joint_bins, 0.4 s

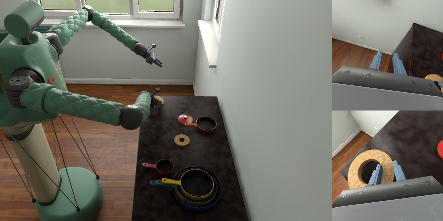R joints 86 17 -116 102 -154 37 76, 759 195 50, 49 54 -68, 74 -67 1, 31. L joints 100 79 -119 116 -147 41 71, 773 523 178, 76 4 -64, 5 -100 0, 31. Torso joints 828. Camera 710 -1316 1267, 5 76 -65, 100 -5 2

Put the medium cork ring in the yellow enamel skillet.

132 157 128 143 124 138 137 49 128 128 128 128 129 127 127 71 127
